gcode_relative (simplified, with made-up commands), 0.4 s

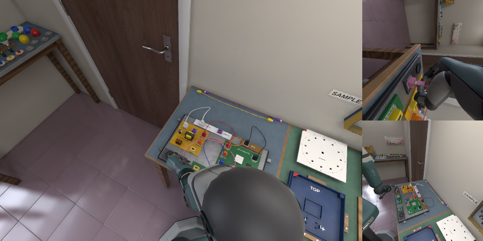R 13 485 32, 43 56 -71, -76 65 6, 3, tips 18 33 107, 18 58 108, 7 45 63. Base. Head 77 58. Camera -45 240 743, 11 51 -85, 98 -22 0

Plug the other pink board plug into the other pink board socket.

G91 G1 X-1.2 Y-3.2 Z0.1 A2.7 B0.3 C-0.1 S0.0
M100 (thumb) 0.9 0.7 -0.2
